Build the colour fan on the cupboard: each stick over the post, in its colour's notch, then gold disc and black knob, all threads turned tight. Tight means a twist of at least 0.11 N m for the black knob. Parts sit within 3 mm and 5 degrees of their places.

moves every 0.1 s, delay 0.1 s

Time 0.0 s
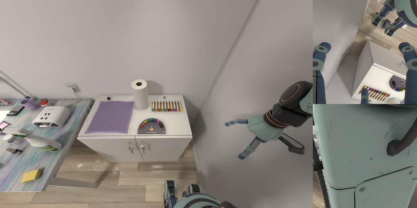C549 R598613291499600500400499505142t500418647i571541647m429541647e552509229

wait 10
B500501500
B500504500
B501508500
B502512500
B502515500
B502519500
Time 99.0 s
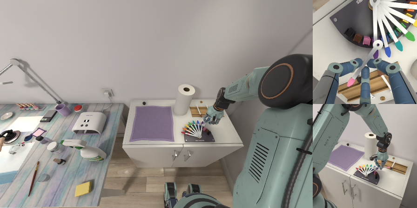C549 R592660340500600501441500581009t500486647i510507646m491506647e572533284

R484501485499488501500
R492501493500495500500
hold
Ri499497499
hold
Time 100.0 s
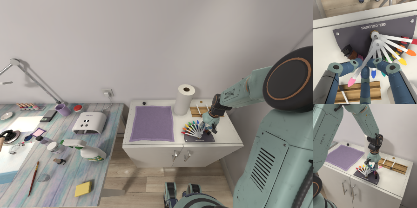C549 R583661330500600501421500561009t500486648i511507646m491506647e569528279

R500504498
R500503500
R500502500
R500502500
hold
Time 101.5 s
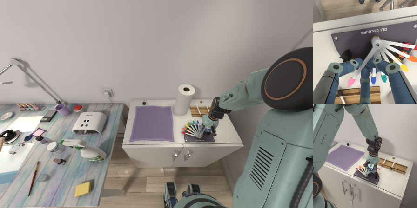C549 R583664328500600500421500561009t500486648i511507646m491506647e569529280

hold
R500502500
R500504500
R500504500
hold
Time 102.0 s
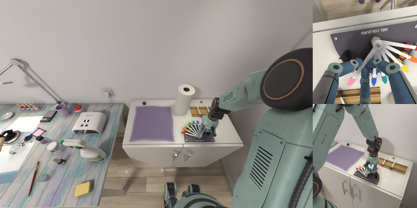C549 R583665328500600500421500561009t500486648i511507646m491506647e569530281

hold
hold
hold
Rt500502499i500499500m500498500
Rt500501500i499500500m501500500
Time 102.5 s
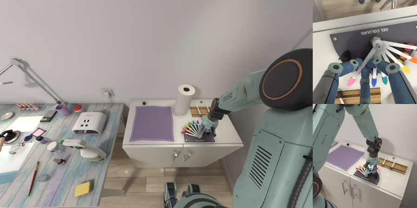C549 R583665328500600500421500561009t500486648i511507646m491506647e569530281

Rt500498500i502501500m498501500
Rt500496500i504502500m496502500
hold
Ri502501500m496502500
Rt500500499
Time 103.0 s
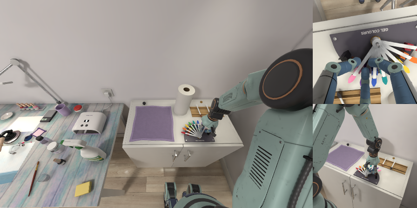C549 R583665328500600500421500561017t500482648i514509646m488508647e569530281

Rt500501499i500499500
R501495500m498500500
R502487501
R512484505500507500500
R530489512500520500500t500501500
R542495517500533500500
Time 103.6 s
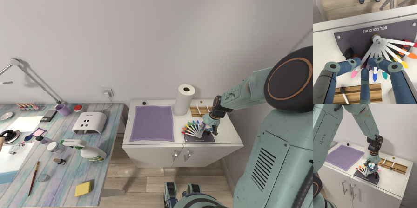C549 R586661329500600501423500564018t500482647i514508646m486509647e570528279

R547499519500544500500
R543501521500549500500
R536501525500551500500
R522501529500551500500
R504502533501551500500
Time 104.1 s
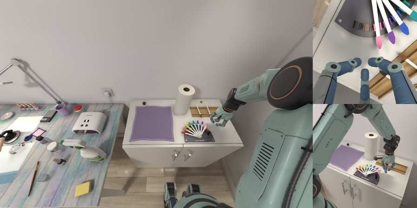C549 R608660341500600500494500600017t500483647i514508646m485509647e580536285

R488502534501552500500
R476501532501551500500
R470501531501552500500
R465501531501552500500
R469506532501548500500
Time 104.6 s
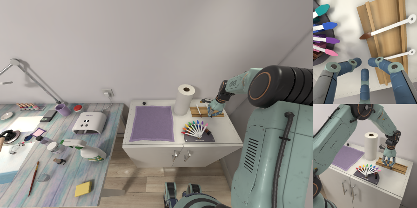C549 R601661358500600500579500561017t500483647i514508646m485509647e578544293

R478513534501541500500
R488516530500530501500
R496514522501515501500
R501509512501505500500
R501504504
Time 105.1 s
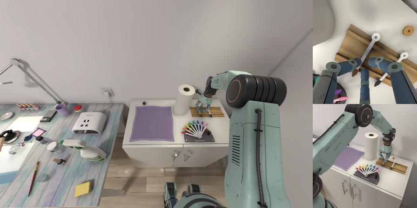C549 R591667374500600500600500502017t500483647i514508646m485509647e574556303

hold
hold
R499506500500497500500
R498512500500494500500
R499512500
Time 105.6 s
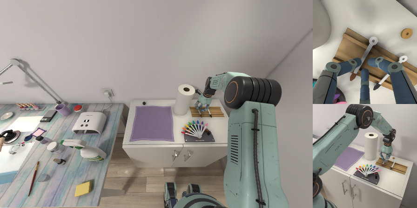C549 R591669375500600500600500503017t500483647i514508646m485509647e574558304

R500509500
hold
R500501500
hold
hold
Rt500505500i496498500m505497500
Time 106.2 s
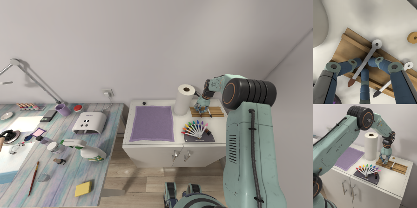C549 R590673375500600500600500506017t500483647i514508646m485509647e574561305

hold
Rt500506500i496498500m505497500
Rt500500499i501500500m506496499
Rm506496499
Rm506495499
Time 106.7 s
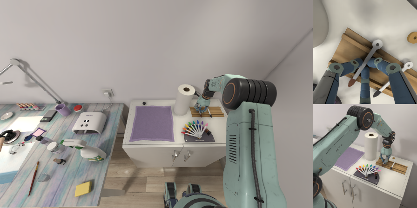C549 R590673375500600500600500506011t500485647i512508647m490507648e574560305

Rt500506498i496497498m502497498
hold
R500497500
R500492500i499498499
R500482498500495500500
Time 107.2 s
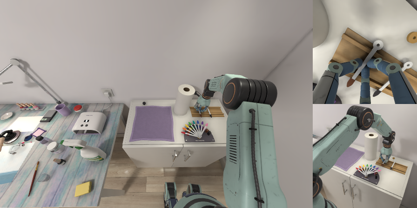C549 R590672375500600500600500506008t500486647i510507646m492506647e574560305

R502471496500487500500
R510470488500474500500
R522480473500460500500
R528491464499451500500
R527497462499447500500
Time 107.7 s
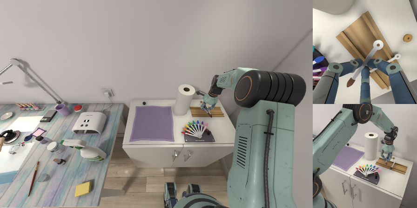C549 R597660367500600501586500552009t500486647i511507646m492506647e575550298

R518501463499447500500
R507502461499446500500
R494502460499447499500
R483501460500448499500
R475501462499450500500
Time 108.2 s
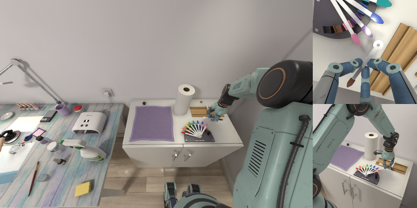C549 R601660346500600501502500600009t500486647i511507646m492506647e578538288

R470501464499455500500
R473501472499467500500
R480501480499480500500
R488501489499491500500
R495500496
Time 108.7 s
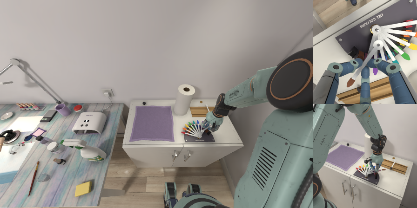C549 R588660330500600500443500582009t500486647i511507646m492506647e571529279

hold
hold
hold
R497501495499498499500
R495502490498496499500
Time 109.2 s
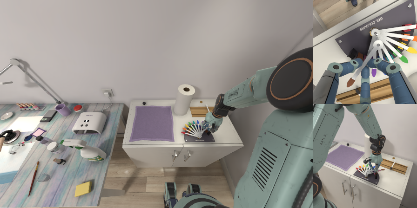C549 R587660329500600499442501582009t500486647i511507646m492506647e570528279

R496502491498497499500
R497504495
R498504498
R500503500
R500503500
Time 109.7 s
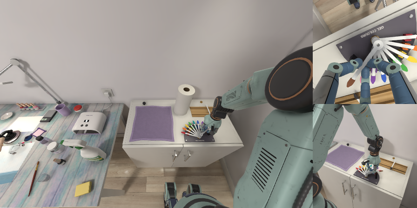C549 R586662326501600497439503579009t500486647i511507646m492506647e569528279

hold
R500501500
R500501500
R500501500
R500501499
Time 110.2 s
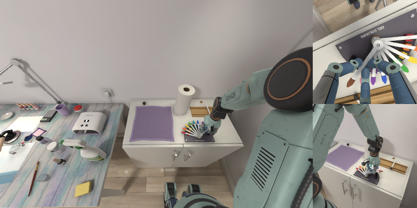C549 R586663326501600497439503579009t500486647i511507646m492506647e570529280

R501501500
R501502500
R500502500
R499502500
hold
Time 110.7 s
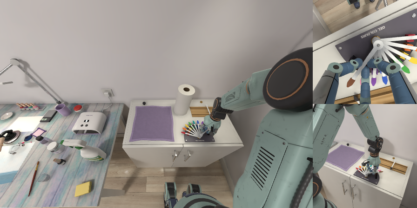C549 R586664326501600497439503579009t500486647i511507646m492506647e570529280

hold
hold
R500501500
R500503500
hold
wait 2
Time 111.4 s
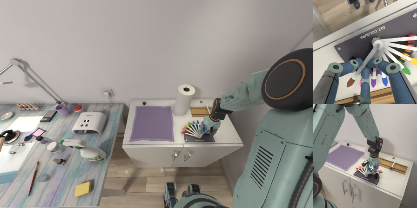C549 R586665326501600497439503579009t500486647i511507646m492506647e570530281

Rt500502499i500498500m500498499
Rt500499500i499500500m501500500
Rt500498500i502501500m498501500
Rt500497500i503502500m497502500
hold
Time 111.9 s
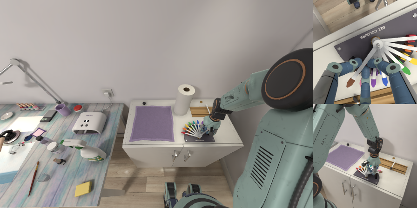C549 R586665326501600497439503579010t500484647i511508646m492507647e570530281

Ri502501500m496502500
Rt500500499i501500500m496501500
Ri500499500
R501495501i500499500
R502487503
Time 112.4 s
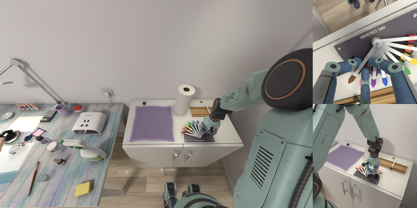C549 R586665326501600497439503579017t500483647i514509646m487509646e570530281

R506485512500508500500t500501500
R514491527500524500500
R519497537501538500500
R519501538501547500500m500499500
R518501536501551500500
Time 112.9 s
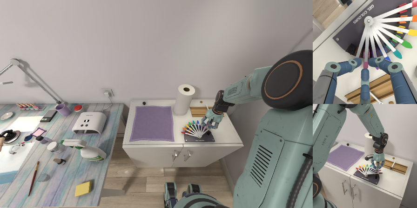C549 R591660336501600497468503595017t500484646i514508646m486509647e572532283

R516501532501551500500
R515501531502552500500
R515502530502552500500
R516502531501552499500
R517502533501551499500
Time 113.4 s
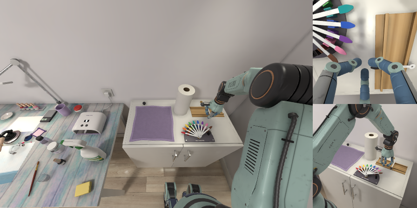C549 R600660355499600499562502579016t500484646i514508646m486508647e577542292

R517505534501549499500
R517512535501545499500
R514516529501533499500
R509515520501517500500
R505510511
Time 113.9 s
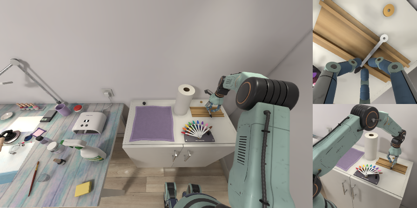C549 R609665372500600499600500506016t500484646i514508646m486508647e582559302

R502505504501501499500
hold
hold
hold
R501506499
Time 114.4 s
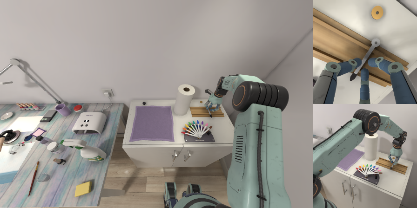C549 R610668376500600500600500501016t500484646i514508646m486508647e583563304

R502511499
R501512500500501501500
R500509500
R500505500500500500500
R500501500
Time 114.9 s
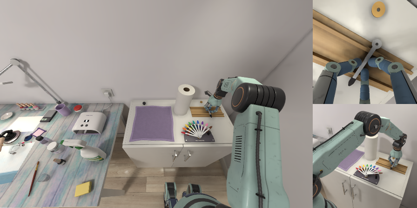C549 R610672375500600500600500500016t500484646i514508646m486508647e584565305

hold
hold
Rt500505500i496498500m505498500
hold
Rt500502500i496498500m505497500
Rt500499500i496497500m500499500
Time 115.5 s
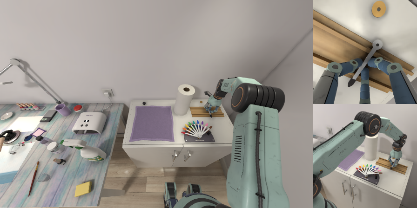C549 R610673375500600500600500501012t500486647i512508647m488508647e584566305

Ri495496499
Rm499500499
Rt500502499i499498499m502498499
Rt500505498i498498498m505497498
R500498500
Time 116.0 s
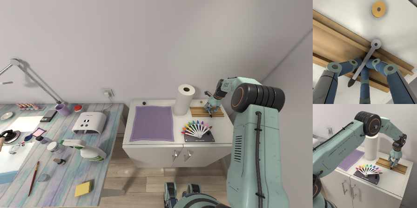C549 R610673375500600500600500501010t500484647i508506647m489507647e584566305

R500493500m503498499
R500484499500497500500m501498499
R500473498500491500500
R495471488500480500500
R488478471499465500500
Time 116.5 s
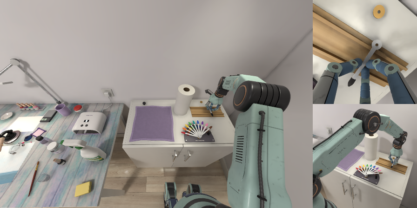C549 R610666375500600500600500507008t500485647i508506646m491506646e583561303

R484487460499455500500
R483495458500451500500
R483500459500450500500
R483502460499450500500
R483502460499449499500
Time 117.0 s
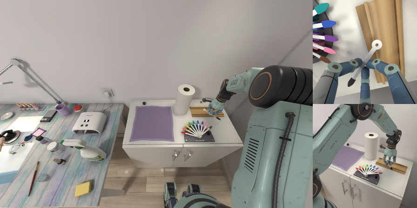C549 R603660356500600501564499576008t500485647i508506646m491506646e578542291

R482501458499450499500
R482501458499454500500
R483501460499461500500
R486501466499471500500
R490501476499484500500
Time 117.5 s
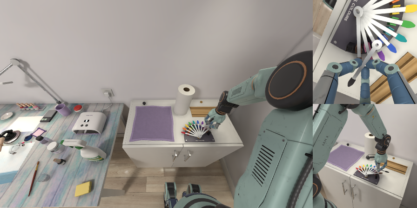C549 R593660333500600501482499598008t500485647i508506646m491506646e573530280

R495501487499493500500
R498500495
hold
hold
R496502496497500500500
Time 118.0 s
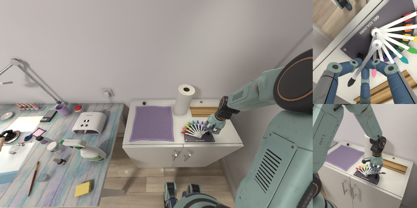C549 R590660326500600500467500594008t500485647i508506646m491506646e571527277

R492503493496500499500
R492503494
R495504496
R498504497
R500503499
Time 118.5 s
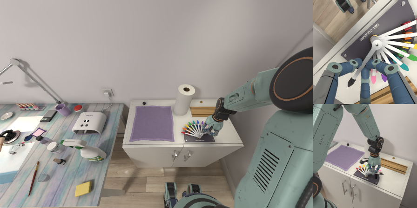C549 R587662323501600497467504594008t500485647i508506646m491506646e570527278

R500503501
hold
R499501500
R499501499
R500501499
